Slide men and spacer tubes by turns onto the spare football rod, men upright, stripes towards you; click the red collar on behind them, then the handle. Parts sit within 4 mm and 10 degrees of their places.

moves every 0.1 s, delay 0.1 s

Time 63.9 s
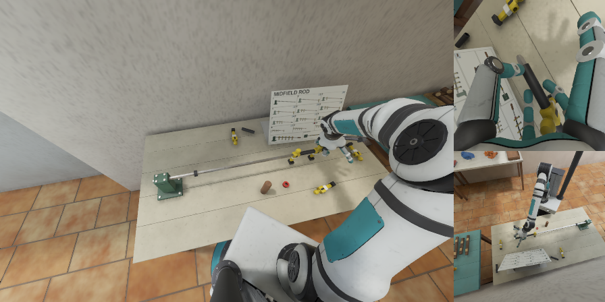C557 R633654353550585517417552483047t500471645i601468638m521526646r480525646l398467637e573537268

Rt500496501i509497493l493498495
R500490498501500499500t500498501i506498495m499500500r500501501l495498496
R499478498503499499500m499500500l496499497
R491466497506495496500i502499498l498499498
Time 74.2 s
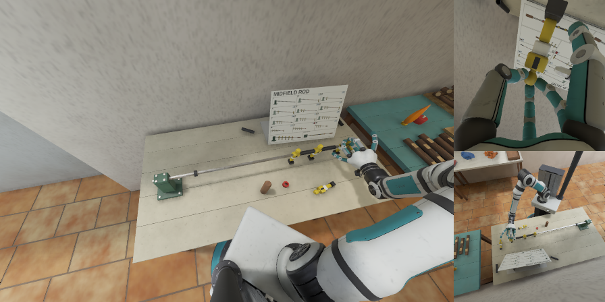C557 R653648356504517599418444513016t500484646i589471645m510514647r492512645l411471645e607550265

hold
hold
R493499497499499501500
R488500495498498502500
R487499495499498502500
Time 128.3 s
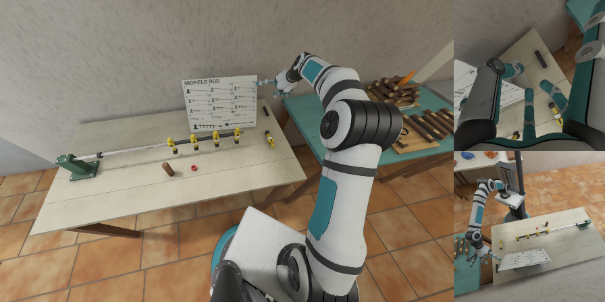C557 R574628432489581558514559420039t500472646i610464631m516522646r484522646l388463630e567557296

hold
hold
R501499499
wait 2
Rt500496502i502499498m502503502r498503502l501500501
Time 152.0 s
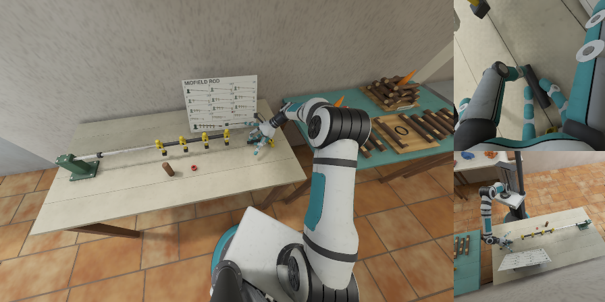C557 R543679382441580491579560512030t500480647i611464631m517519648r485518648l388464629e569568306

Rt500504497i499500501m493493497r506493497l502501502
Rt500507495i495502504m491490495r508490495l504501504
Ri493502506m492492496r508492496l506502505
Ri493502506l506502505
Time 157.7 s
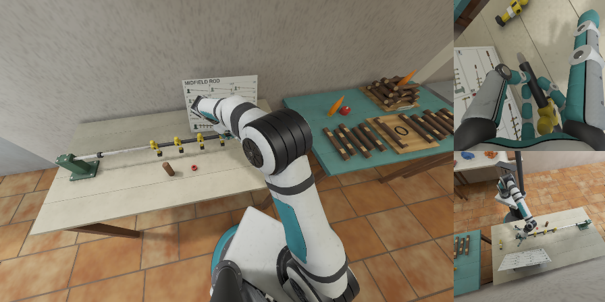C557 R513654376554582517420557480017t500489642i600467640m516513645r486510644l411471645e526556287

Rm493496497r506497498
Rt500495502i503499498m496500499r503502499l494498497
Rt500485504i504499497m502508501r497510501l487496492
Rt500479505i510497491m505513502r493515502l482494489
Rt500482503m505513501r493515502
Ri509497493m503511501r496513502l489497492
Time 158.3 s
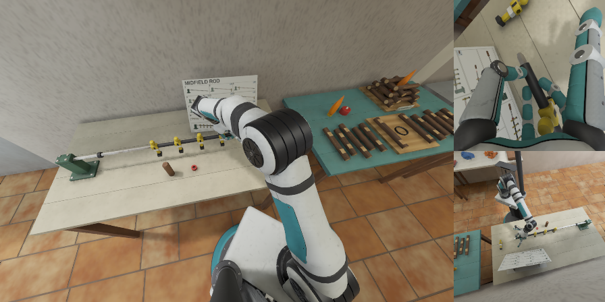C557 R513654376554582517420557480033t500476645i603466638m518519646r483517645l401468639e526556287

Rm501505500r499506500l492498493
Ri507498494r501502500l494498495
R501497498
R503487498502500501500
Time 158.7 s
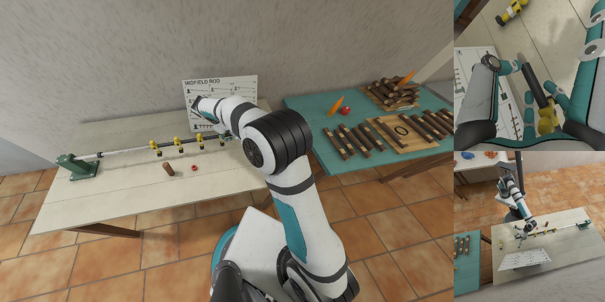C557 R513654376554582517420557480053t500466647i610464631m520528647r479528646l389464630e526556287

R507476498504500502500
R515472497505496501500
R522475496506490500500t500502500m499499500r501499500
R523482496507483500500t500505500m497496500r503496500
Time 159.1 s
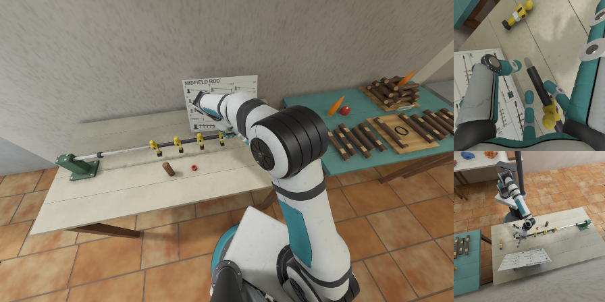C557 R516646376553582522420556481052t500466647i613463629m520528646r480528646l387463629e530550283

R520489496508477500500
R519495496508473499500t500501500m499499500r501499500
R520498496507471500500t500506498i499500501m497496498r503496498l501500501
R524500496506469500500t500501500i499500500m499499500r501499500l501500500
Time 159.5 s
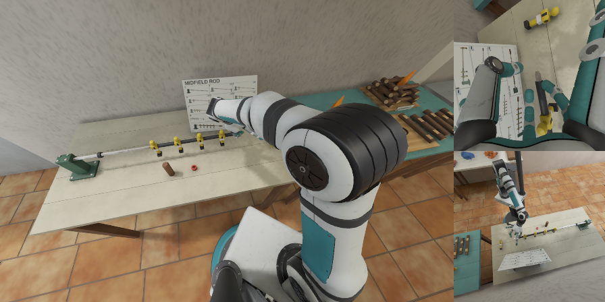C557 R525641376542578546429560463044t500470647i613463629m518525646r482524647l387463629e539539270

R528501497506468500500t500503499m498497499r502497499
R532505497504467500500t500507497i497501503m496495498r504495498l502501502
R533507496502468500500t500498501i504499496m500500501r500501501l496499496
R526507496501475500500i504499496r499502501l496499496
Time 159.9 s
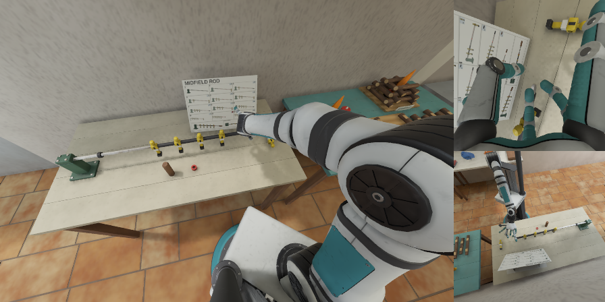C557 R534642376520574564448563442039t500473646i610464632m517523646r484523646l391464632e550532259

R518506497500483500500
R514505499500488499500i504499497l496499496
R514504500500489499500i502499498l496499496
R514504499499489499500i503499497
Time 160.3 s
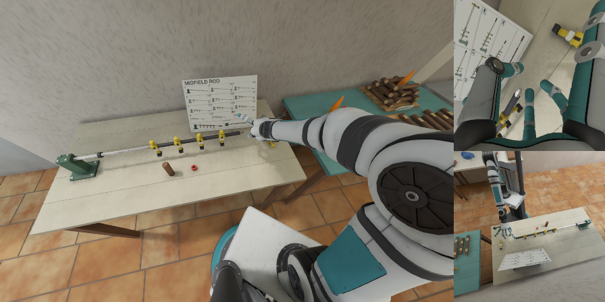C557 R543646375496574567472564428041t500471647i610464632m517523647r483523646l390464632e556532257

R518506499498485499500
R527511499497477497500
R534517499496470494500
R535519499495468493500
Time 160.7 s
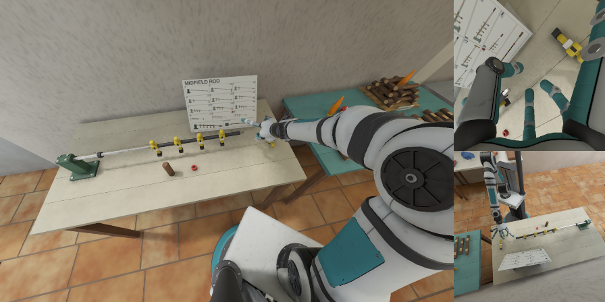C557 R551649375483576563493563422041t500471647i613463629m517523647r483524646l389464631e560533261

R532519499494468491500
R528518499494468489500
R523517499494469488500
R520516499495470487500
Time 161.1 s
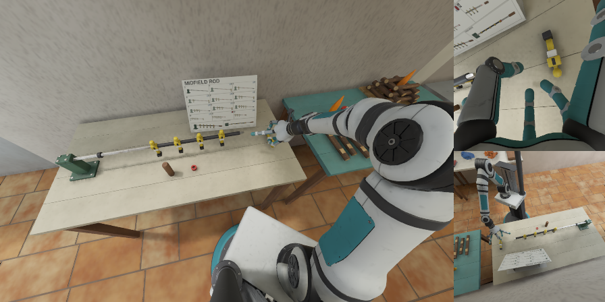C557 R563657374468582547532556423041t500471647i613463629m517523647r483524646l389464631e568538272

R517515500495471487500
R513513500495473488500
R510511500495477489500
R507511500496483492500
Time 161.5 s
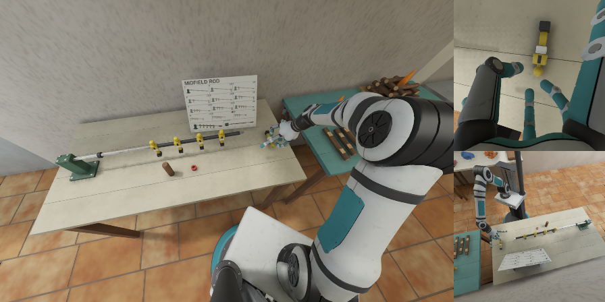C557 R571665374469592522575538446041t500471647i613463629m517523647r483524646l389464631e571544282

R504509500497489495500
R502504499
hold
R500499498500500500500
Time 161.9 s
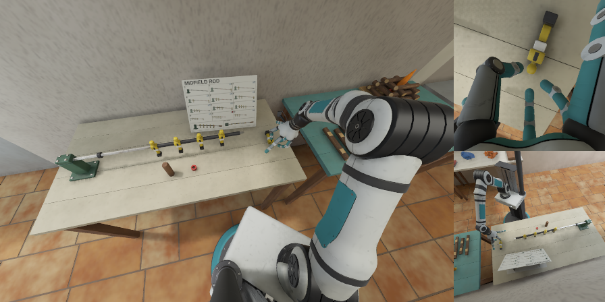C557 R573669374473596513587529459041t500471647i613463629m517523647r483524646l389464631e571548286

R500499499
R500504500
R499515500
R498524500
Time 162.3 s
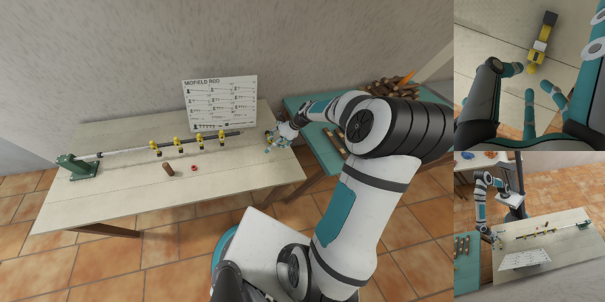C557 R573669374474596513587529460041t500471647i613463629m517523647r483524646l389464631e571548287

R498525500
R498519499500500500500
R499509499
hold
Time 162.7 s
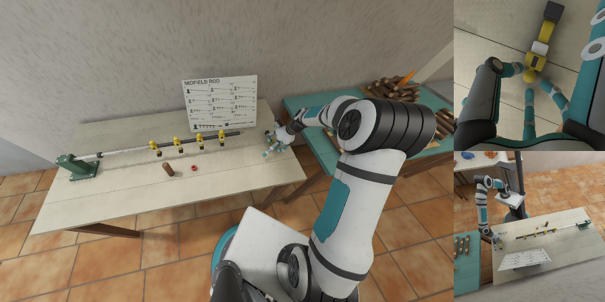C557 R572679374473596512587529459041t500471647i613463629m517523647r483524646l389464631e572552291

hold
R501499499t500502500m499499500r500499500l498499498
Rt500505500m497496500r502497500
R501500499t500506500r502496500
R500500499t500506500m496495500r503495500
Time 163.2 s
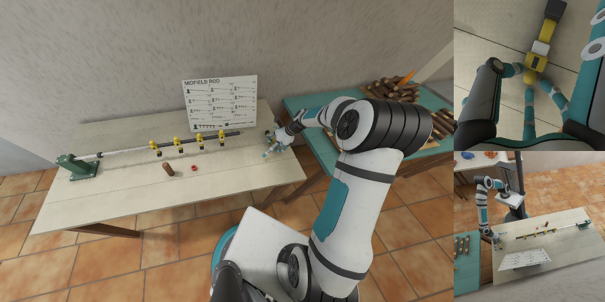C557 R572680375473596512587529459039t500473647i613463629m516522647r483523646l389464631e572553292

R500500499t500508500m495493500r504494500
Rt500507500m494492500r506492500
Rt500506500m497495500r506492500
Rt500502499m499498499r503496500
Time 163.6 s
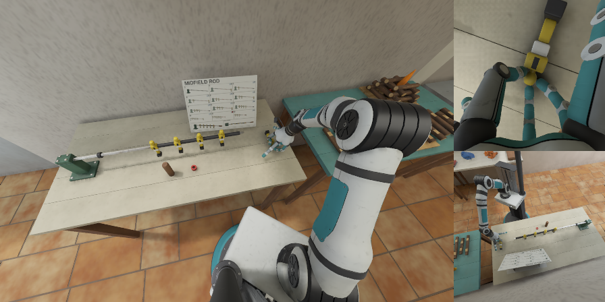C557 R572681375473596512587529459023t500481647i613463629m511516647r488517647l389464631e572553292

Rt500503498m498497498r501499499
Rt500513493i497501503m492489494r505493495l500500499
Rt500522487i494502505m488483488r510487489l503501502
R500497499500499499500t500522487i494502505m488482488r511486490l506502505
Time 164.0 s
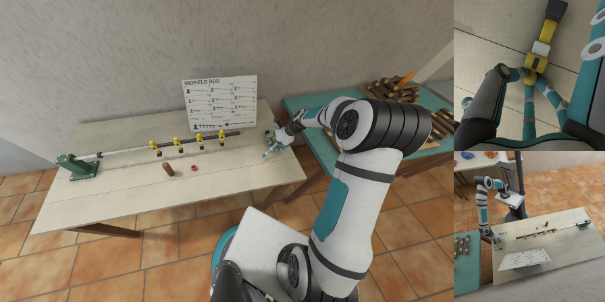C557 R572681375473596512587529459019t500482647i613463629m510515647r490513647l389464631e572553292

R500491499501495496500i494502505l506502505
R499483500502491492500t500520488i494502505r510487491l504501503
R497480500503485486500i494502505l502501502
R495480500503480481500i494502504
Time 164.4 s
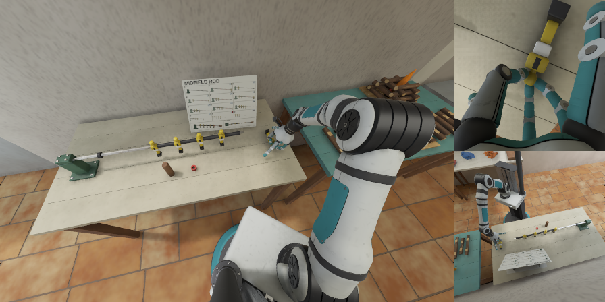C557 R572677375478597512591524466016t500484646i606465635m509514647r491512646l398467639e570551290

R494481500503476478500t500521487i494502504m489481487r510487490l501500500
R494481500503475477500t500520487i494502504
R494481500503475477500i493502504l502500501
R493481500503474478500t500523485m487479485r511486489l505502503
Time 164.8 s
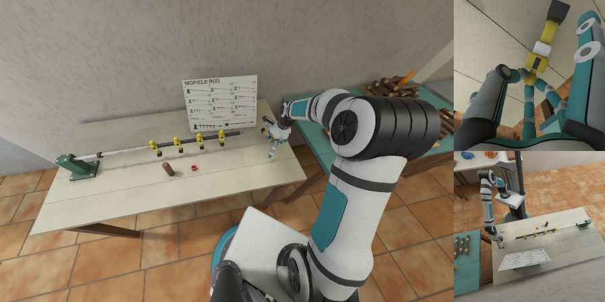C557 R571670375504599513600496498016t500484646i599468640m509514647r491512645l401468640e563546285

R491481501504474478500t500519488i495502502m489482488r509488492l506502503
R491482501504474478500t500522486i496502502m488480486r511486490l504502503
R490483500504473478500t500524484i496502502m486478484r512484488l504501502
R490484500503473478500t500527481m485476482r513483486l503501502
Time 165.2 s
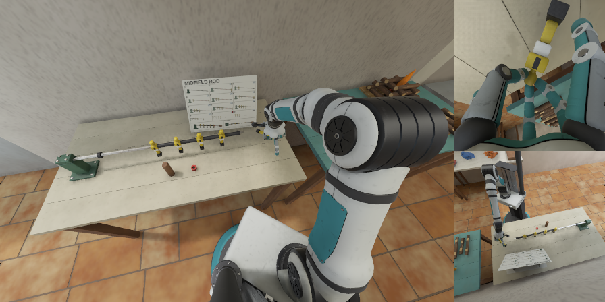C557 R568662376529593525587464534016t500484646i592470644m509514647r491512646l406469643e556542280

R489484501503473478500l501500500
R488485501503473478500t500526482l501500500
R488487501503474478500
R487488501502474478500l502501501
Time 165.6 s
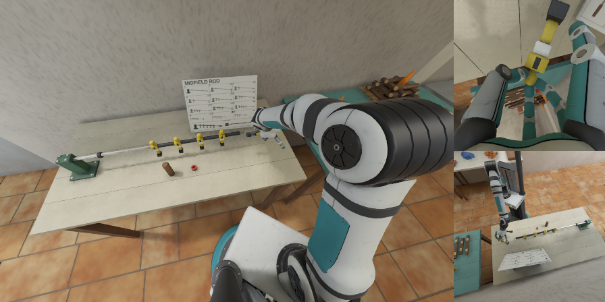C557 R564656378542581541557442558015t500484646i590471645m509514647r491512645l408470644e551539274

R487489501502474477500
R486490500503475476500
R485492500504475476500
R484493500504475476500
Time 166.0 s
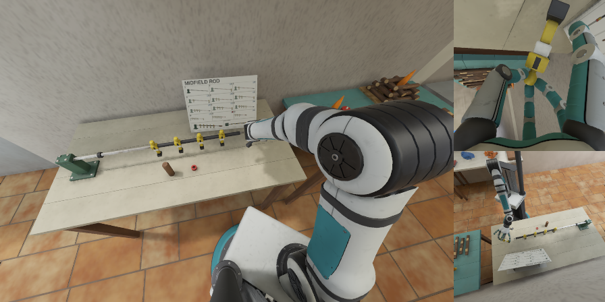C557 R558651379547562563503428569015t500484646i589471645m509514647r491512645l410471645e548538272

R484495500505475476500
R483496499507475477500
R482498499508475478500
R481499499510475479500
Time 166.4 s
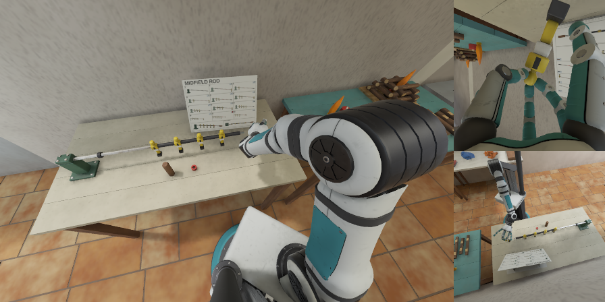C557 R551648380539542582454431556015t500484646i589471645m509514647r491512645l410471645e545539272

R479500498511475483500m486475481r513484487l501500500
R477500497510476487500
R477500495508482492500
R479500495505488496500
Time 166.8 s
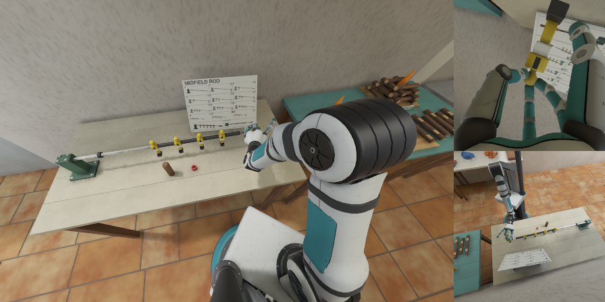C557 R541648380515522597423442525015t500484646i589471645m510514647r491512645l411471645e545542278

R486499497t500524484i499500500m487477483r512486489
R496499498501498500500t500519488m490481487r509490493l501501500
R500499499
R501499499500499500500
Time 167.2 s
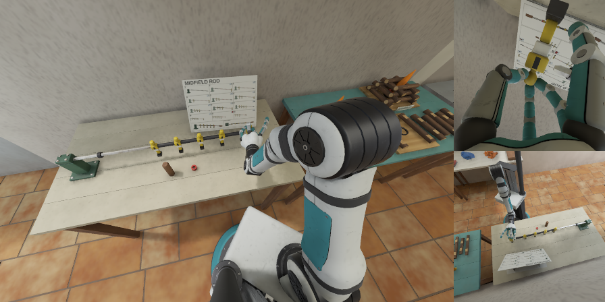C557 R534648379505517598418444514016t500484646i588472645m510514647r492512645l411471645e544543280

Rl499500500
hold
R500499498
R495500497499499500500
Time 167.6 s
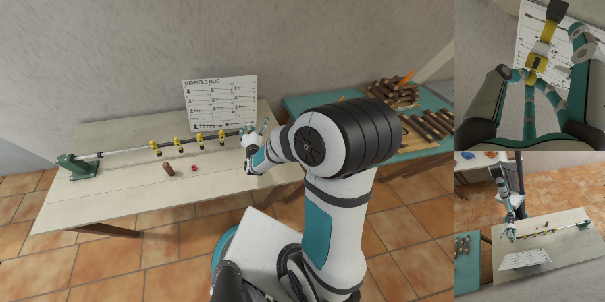C557 R534648379504517598418444513016t500484646i588471645m510514647r492512646l411471645e544543280

R490500495498498500500
R488499495
R488499495
R482499495
